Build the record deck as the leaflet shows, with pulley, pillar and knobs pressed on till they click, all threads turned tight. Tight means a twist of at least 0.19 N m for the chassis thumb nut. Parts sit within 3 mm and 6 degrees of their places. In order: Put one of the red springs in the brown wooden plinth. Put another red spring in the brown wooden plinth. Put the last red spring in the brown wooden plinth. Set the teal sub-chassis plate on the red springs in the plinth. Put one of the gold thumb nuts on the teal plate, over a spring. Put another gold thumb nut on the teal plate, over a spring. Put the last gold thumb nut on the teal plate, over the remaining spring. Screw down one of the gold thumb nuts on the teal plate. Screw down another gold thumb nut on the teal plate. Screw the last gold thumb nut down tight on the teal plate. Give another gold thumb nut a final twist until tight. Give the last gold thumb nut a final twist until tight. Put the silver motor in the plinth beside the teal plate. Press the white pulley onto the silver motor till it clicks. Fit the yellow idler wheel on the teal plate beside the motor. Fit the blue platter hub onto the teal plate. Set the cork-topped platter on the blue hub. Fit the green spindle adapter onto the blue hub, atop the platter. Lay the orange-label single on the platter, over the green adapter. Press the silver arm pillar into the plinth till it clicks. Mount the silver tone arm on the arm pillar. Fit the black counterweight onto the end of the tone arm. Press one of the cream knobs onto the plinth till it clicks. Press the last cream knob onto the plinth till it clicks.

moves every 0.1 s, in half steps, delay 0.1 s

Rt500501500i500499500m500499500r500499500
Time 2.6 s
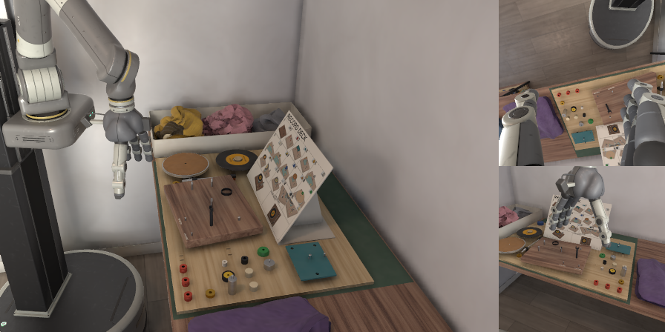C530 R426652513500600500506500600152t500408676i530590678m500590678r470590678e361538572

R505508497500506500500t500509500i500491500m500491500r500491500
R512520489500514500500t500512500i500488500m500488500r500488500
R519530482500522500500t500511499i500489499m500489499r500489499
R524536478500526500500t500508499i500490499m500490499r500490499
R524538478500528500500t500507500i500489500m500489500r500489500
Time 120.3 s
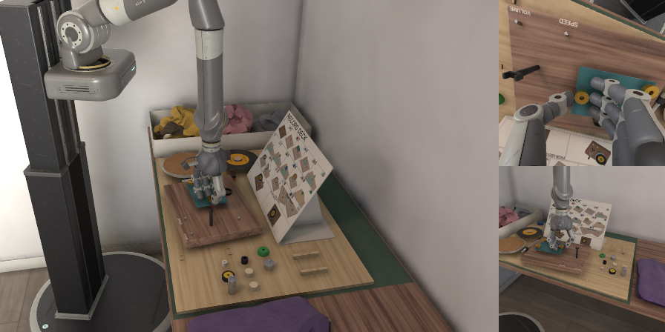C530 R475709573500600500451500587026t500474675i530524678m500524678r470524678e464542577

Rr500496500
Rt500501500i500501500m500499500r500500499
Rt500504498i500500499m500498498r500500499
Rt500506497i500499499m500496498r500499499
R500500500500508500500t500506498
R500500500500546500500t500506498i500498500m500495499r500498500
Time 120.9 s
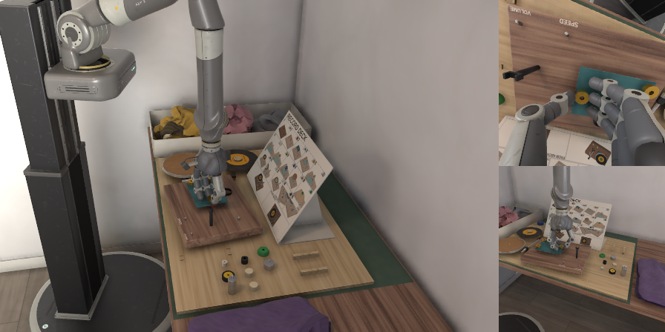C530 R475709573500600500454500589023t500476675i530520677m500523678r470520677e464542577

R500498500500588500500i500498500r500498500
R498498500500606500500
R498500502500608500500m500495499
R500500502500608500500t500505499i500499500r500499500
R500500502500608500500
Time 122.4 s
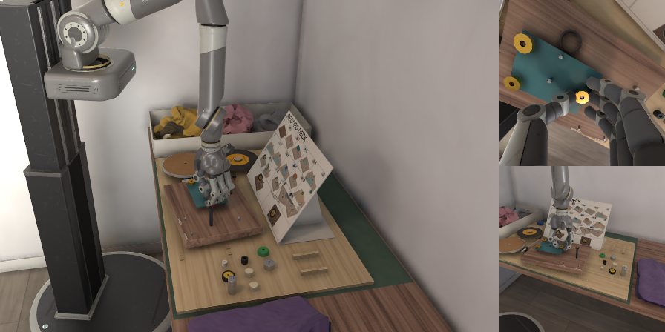C530 R475709573500600500558500418020t500478675i530517677m500522678r470516677e468543593

R502500498500598500500
R502500498498598500500t500506498m500494498
R502500498498598500500t500505498
R502500498500596500500
R500500498500594500500i500501500r500501500
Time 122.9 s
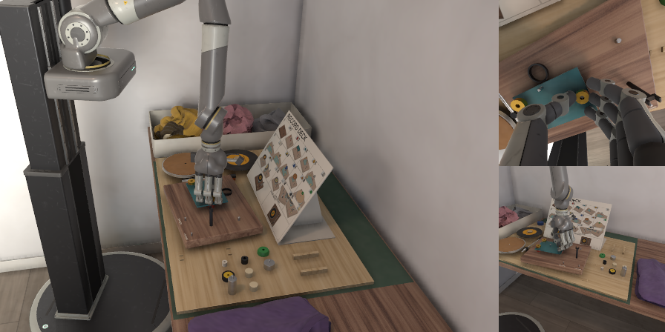C530 R475709573500600501469500405021t500478675i530517677m500522678r470516677e470545600

R500500498498594500500
R500500498498594500500t500506498i500499500r500499500
R500500498500594500500i500499500m500493498r500499500
R499500496500596500500
R500500498500596500500
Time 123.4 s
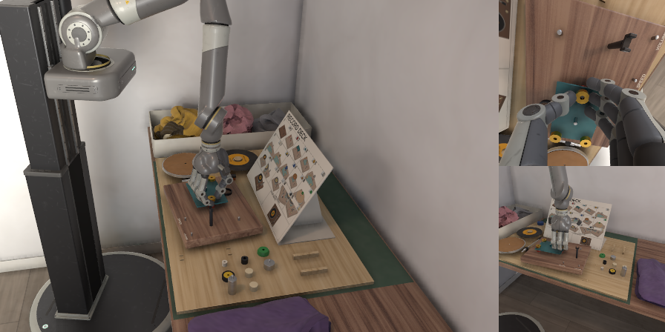C530 R475709573500600500409500458021t500478675i530516677m500522678r470516677e470546604

R498500498500594500500
R498500498500578500500
R498500498500542500500
R498500498500512502500
hold
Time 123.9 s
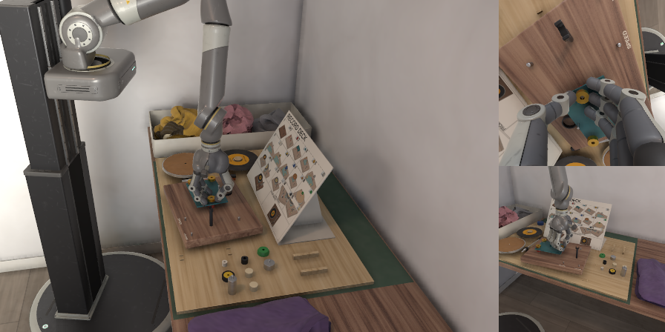C530 R475709573500600500402500521020t500478675i530516677m500522678r470516677e470547606

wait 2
Rt500503499m500496499
Rt500501500m500499500
Rt500499500i500501500m500501500r500501500
Rt500497500i500503500m500503500r500503500
Rt500497500i500504500m500503500r500504500
hold
R500498502
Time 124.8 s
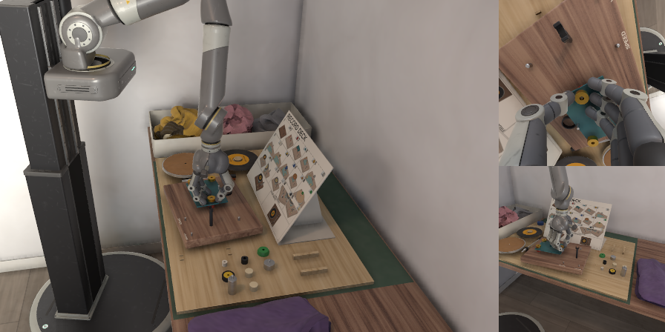C530 R475709572500600500402500521027t500475676i530519677m500525679r470519677e470547606

Ri500503501r500503501
R500500500500484500500i500504501r500504501e497492478
R500502500500446500500m500499500e493482442
R502500498500414498500t500499500e490480428
R502500498500402498500m500499499r500502500e492488442
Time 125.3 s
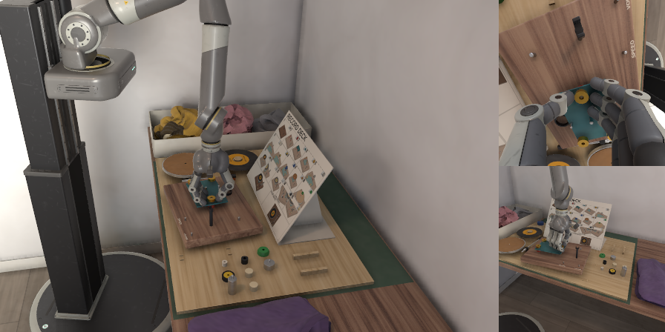C530 R475709572500600500401500484027t500474676i530523678m500525679r470523678e469544596

R498500500500400500500i500501500e493492459
R500498502500398500500
R500500500500398500500e491492457
R500500498500394500500
R500500498500392500500
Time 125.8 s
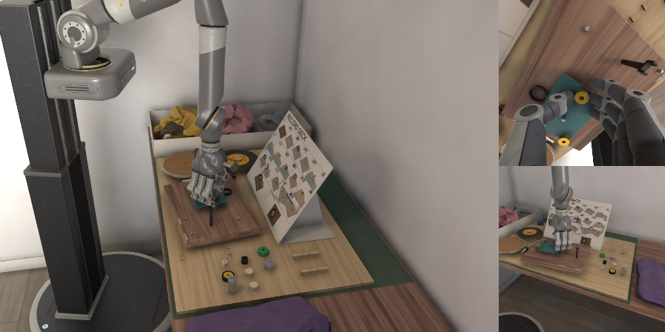C530 R475709572500600500459500409027t500473676i530524678m500524678r470524678e467542584

R500500500500392500500
R500500502500392500500
R500500502500392500500
R500500500500392502500
R500500500500392502500
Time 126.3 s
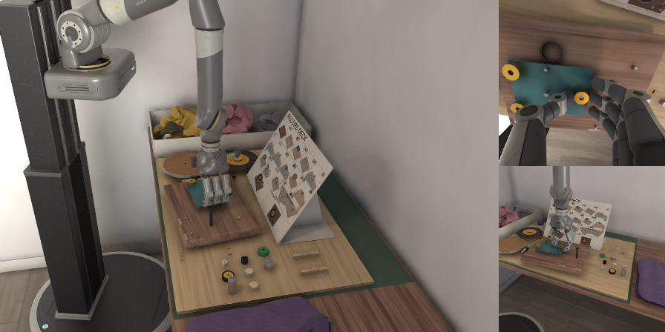C530 R475709573500600500549499413027t500473676i530524678m500524678r470525678e465542577

R500500500500392500500
R500500500500392500500
R500500500500392500500
R500500500500394500500
R500500500500392500500
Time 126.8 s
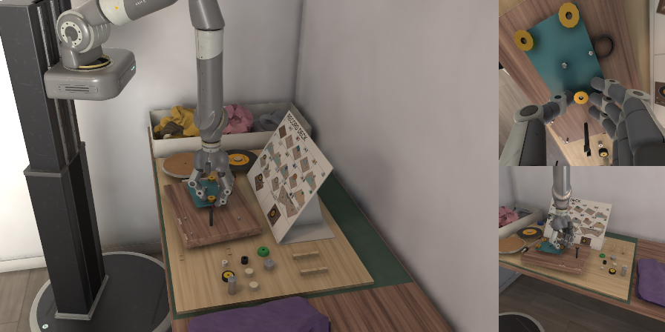C530 R475709573500600500600500499028t500473676i530524678m500524678r470525678e465542577

R500498500500392500500
R500500500500392502500
R498500500500392502500
R500500500500392500500
R500500500500392500500
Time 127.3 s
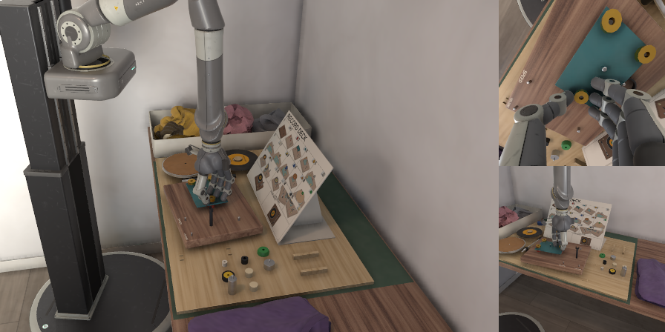C530 R475709573500600500552500586028t500473676i530524678m500524678r470525678e464542576

R498500500500392500500
R498500500500392500500
R500500500500396500500
R500500500500430500500
R500500500500472500500
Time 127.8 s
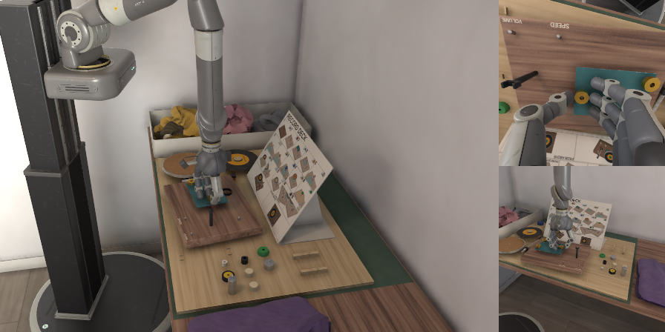C530 R475709573500600500453500588028t500473676i530524678m500524678r470525678e464542575

hold
hold
Rt500505500i500496500m500496500r500496500
hold
Rt500501500i500499500m500500501r500499500
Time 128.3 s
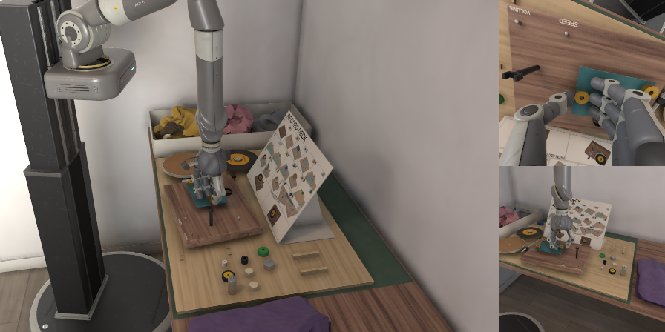C530 R475709573500600500451500587024t500475676i530523678m500523678r470523678e464542575

Rt500502499i500500499m500499500
Rt500505498i500499499m500498499r500499499
Rt500507497i500497499m500497498r500497499
R500500500500518500500m500497499
R500500500500560500500t500506498m500496499
R498500502500596500500
R500498502500608500500i500499500
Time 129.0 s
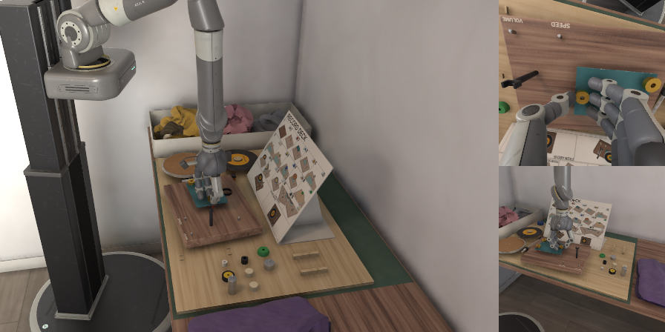C530 R475709572500600500480500598021t500478675i530519677m500523678r470520677e464542575

R500498502500608500500r500499500
R500500502500608500500
R500500502500608500500
R502498502500608500500
R502498502500608500500
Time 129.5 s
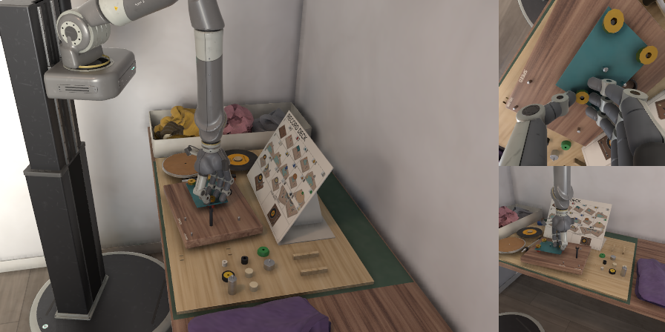C530 R475709572500600500575500566021t500477675i530518677m500522678r470519677e464542576

R502500500500608500500
R502500500500610500500t500506498
R502498500500610500500
R502498500500608500500
R502500500500608500500
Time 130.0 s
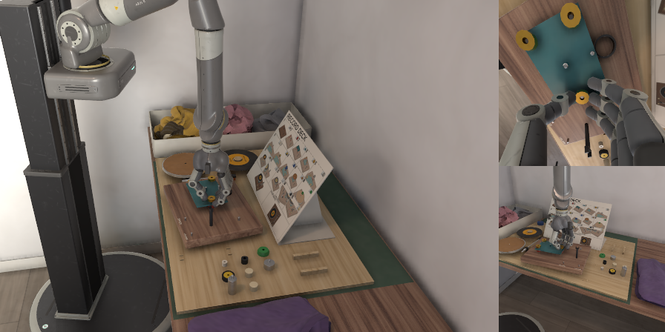C530 R475709573500600500598500478021t500477675i530518677m500522678r470519677e465542576

R502500500500608500500m500496499
R502498498498608500500
R502498498498608500500
R502498500500608498500e503500512
R500500498500608498500i500499500e504500518
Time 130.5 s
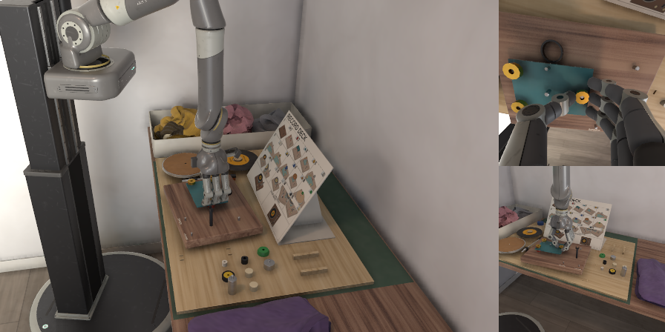C530 R475709573500600500523500403021t500477675i530518677m500522678r470519677e465542579

R500500498500624500500m500495499e510504535
R502498498500624500500e513504550
R500500498500616500500
R500500498500606500500t500506498r500499500e511506549
R500500498500602500500
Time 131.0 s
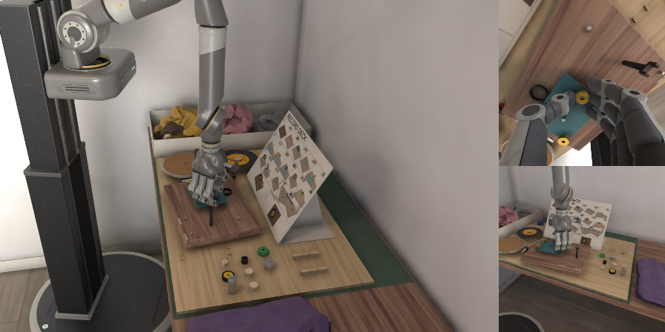C530 R475709573500600500434500425021t500477675i530518677m500522678r470519677e468543588

R498500500498600500500e509510551
R498500500500596500500e511516571
R498500500500594500500
R498500500500566500500
R500500500500526500500
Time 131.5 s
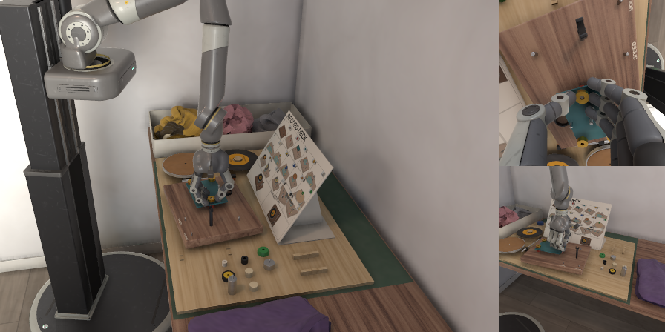C530 R475709573500600500401500516021t500477675i530518677m500522678r470518677e470546602

hold
hold
R498500500500500500500t500506499
Rt500503499m500498499
Rt500499500m500501500
